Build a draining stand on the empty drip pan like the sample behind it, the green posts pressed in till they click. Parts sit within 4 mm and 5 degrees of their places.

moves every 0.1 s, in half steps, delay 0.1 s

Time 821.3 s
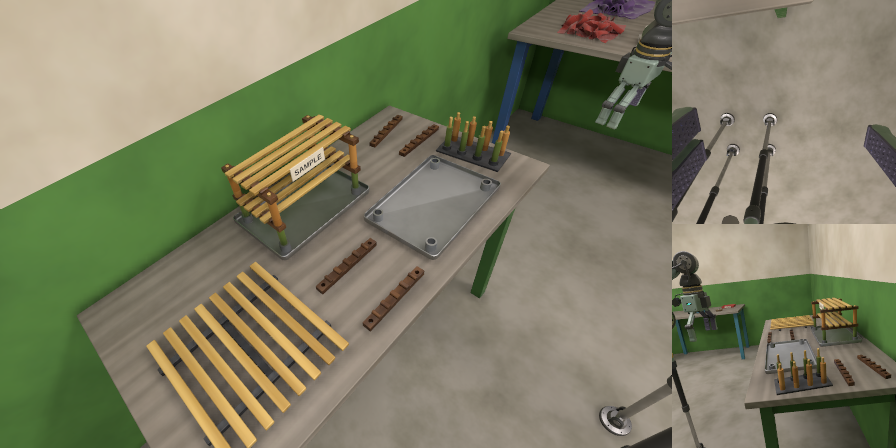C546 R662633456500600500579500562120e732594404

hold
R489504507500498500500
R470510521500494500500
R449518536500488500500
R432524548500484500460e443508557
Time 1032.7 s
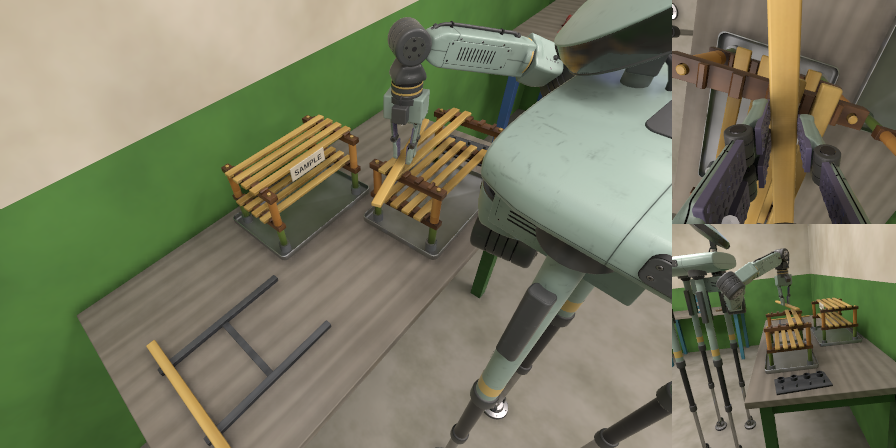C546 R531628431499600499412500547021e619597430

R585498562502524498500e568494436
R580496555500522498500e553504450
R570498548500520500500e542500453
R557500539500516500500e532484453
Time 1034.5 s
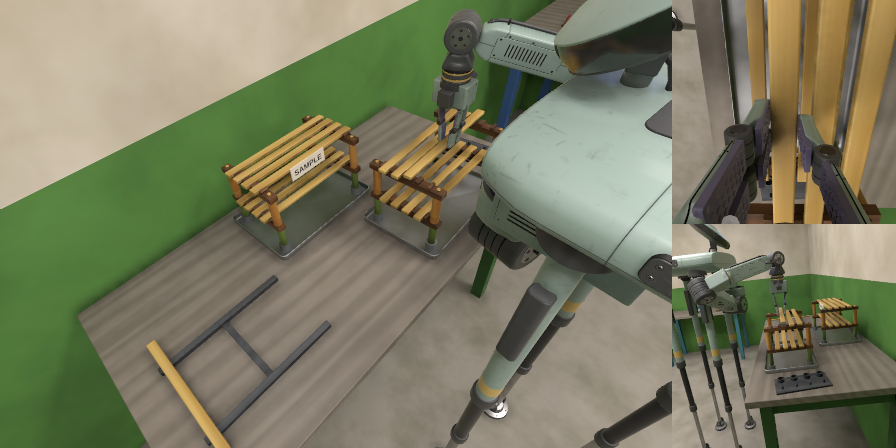C546 R556635449500600500426500567021e636598413

R500514500
R500510500
hold
hold
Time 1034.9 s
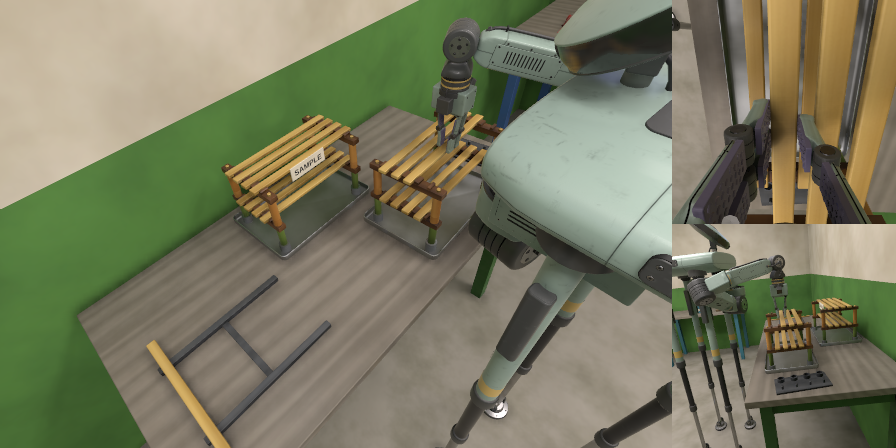C546 R556638449500600500426500567021e636599413

R500502500500500500510
R500502500500500500503
hold
hold
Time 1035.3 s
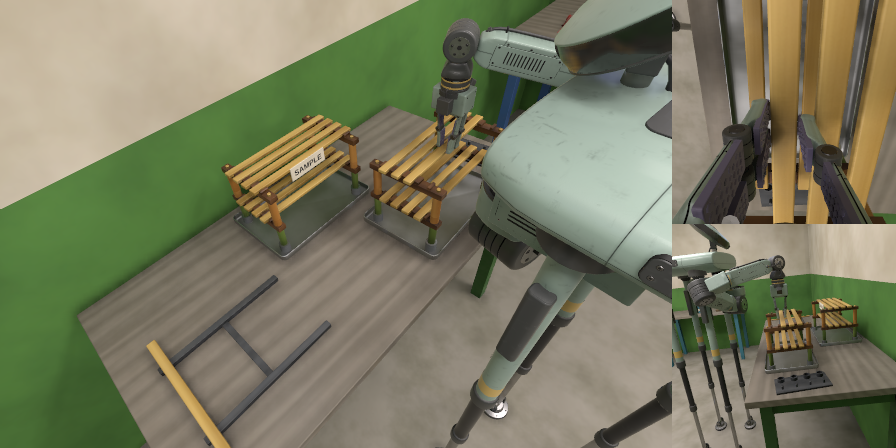C546 R556638449500600500426500567024e636600413

hold
hold
R500478500
R494456495500498500506
R470454477500492500500e477468510
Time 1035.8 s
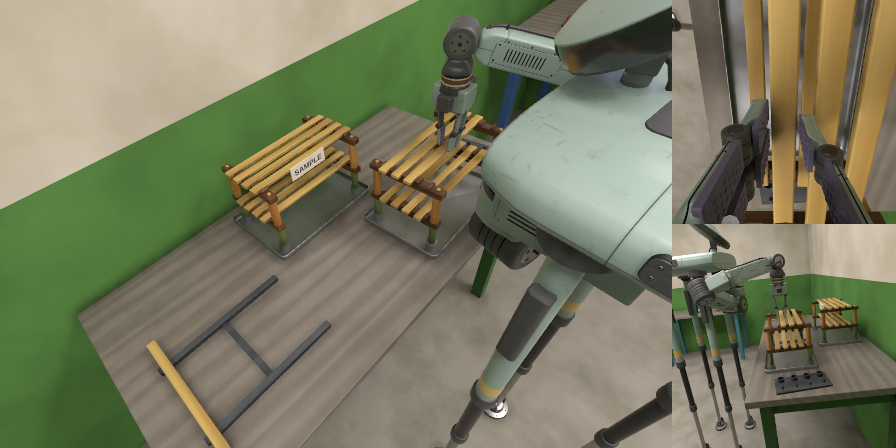C546 R556635449500600500426500567024e636599413

R441468461500486500500e466464521
R424484449500480500500e457472534
R417498441500478500500e448474540
R415506438500476500500
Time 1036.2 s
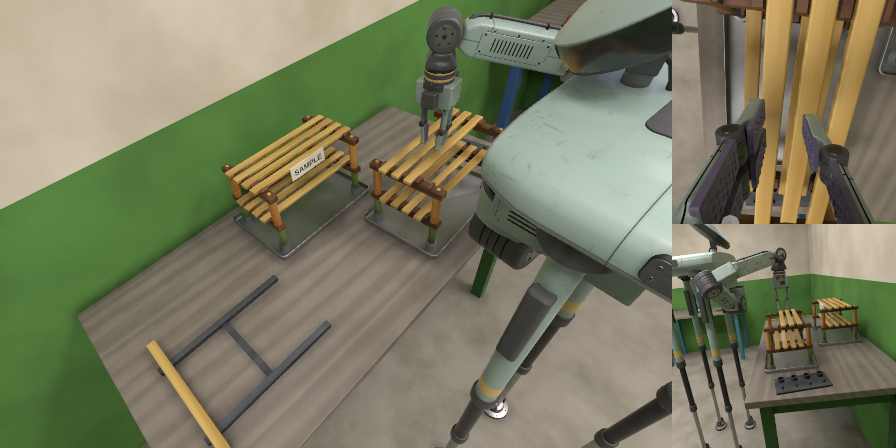C546 R543629440500600500418500557030e629592418

R413510438498476500500e430502564
R415512438498478502500e424506564
R415512436500478502500e421490549
R419512437500478502500e409498550
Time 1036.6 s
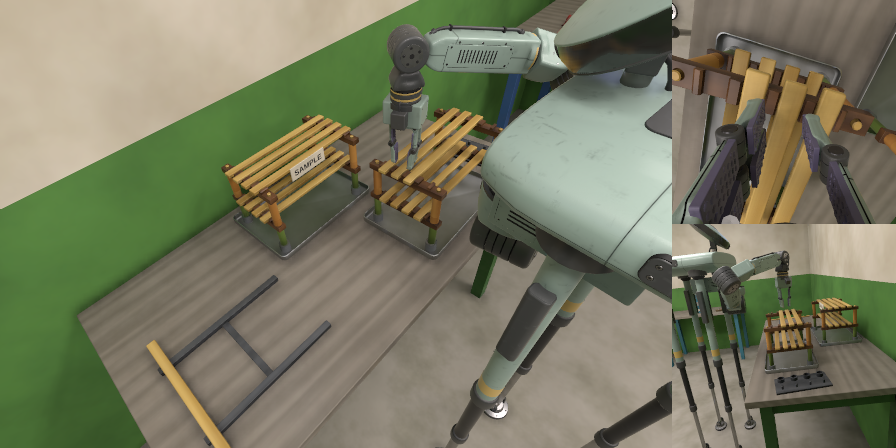C546 R522632424501600500408500540030e609589433

R419516439498478502500e403510554
R417522439498478502500e398500541
R419522437500478500500e390506537
R420524433500476500500e382518536
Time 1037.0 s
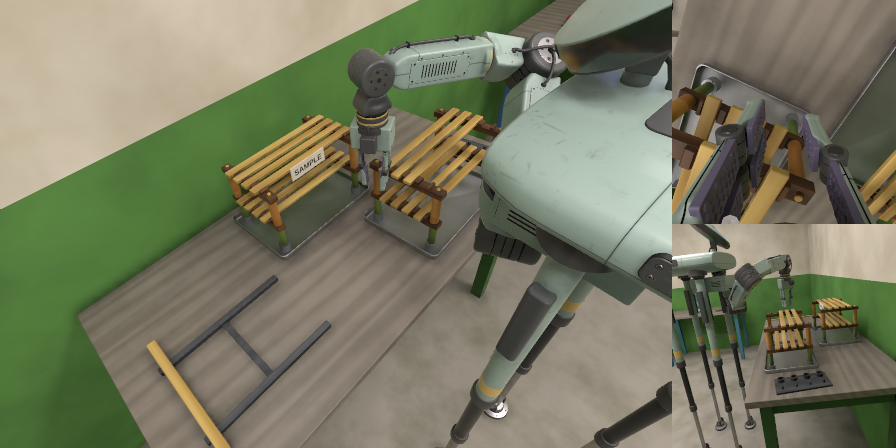C546 R504636410501600500403501524030e586590443

R421528437500478502500e390510522
R423528437500478502500e386518516
R423528435500478502500e381530512
R421532435498478502500e386522498
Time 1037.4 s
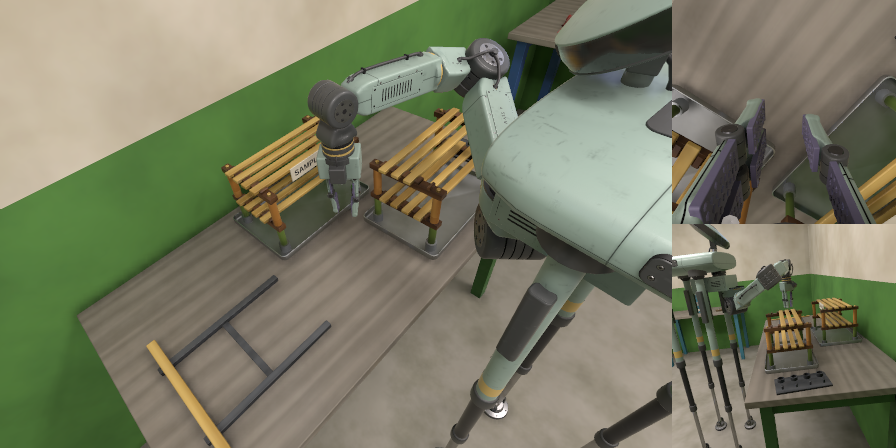C546 R489641397501600500400501509030e567592446

R421532435500478502500e393508485
R424530433500478502500e396506477
R424530433500478502500e400508471
R423530435500478502500e405510466
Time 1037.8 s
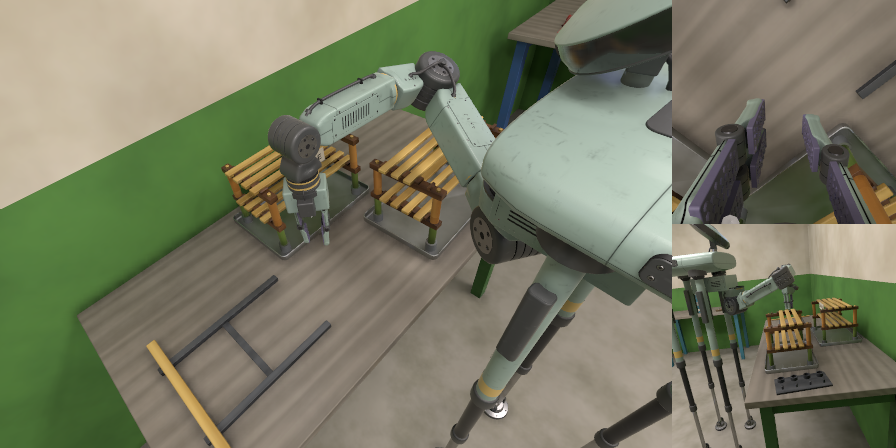C546 R472648383501600500400501492030e541595443

R425530435500478502500e407514460
R424530431498478502500e410516454
R424530433498478502500e414520450
R428530433500480502500e420518447
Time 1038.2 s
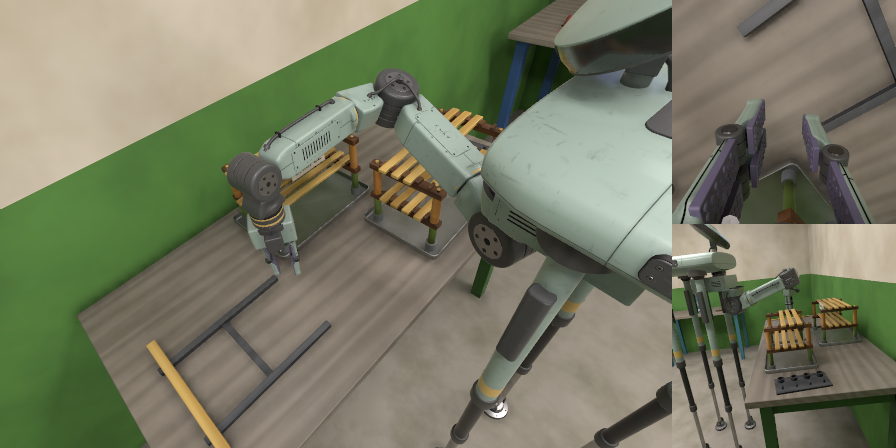C546 R453656366501600500404501473030e515599431

R428530433500480502500e425520441
R426530431500478502500e427526437
R426532431500478502500e430528432
R426532429500478502500e436522426
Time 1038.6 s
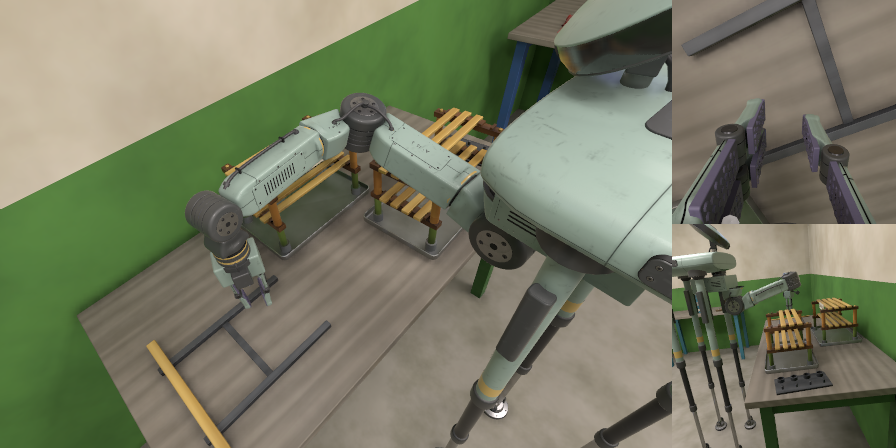C546 R437662350501600500409501458030e498604416

R428530431500478502500e444522425
R430528432500478504500e447526421
R428530429500478504500e451530415
R428530429500478502500e456526406
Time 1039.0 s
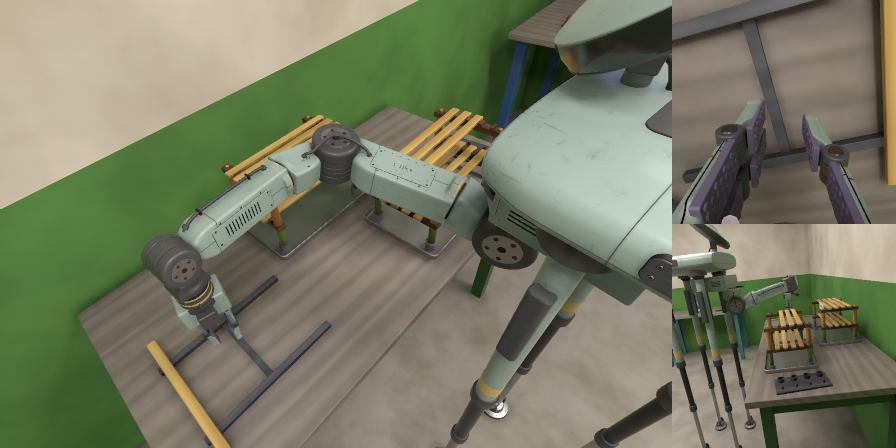C546 R424668336501600500417501445030e488608402

R428532431500478502500
R435526438500480502500
R443524445500482502500
R454520456500486504500
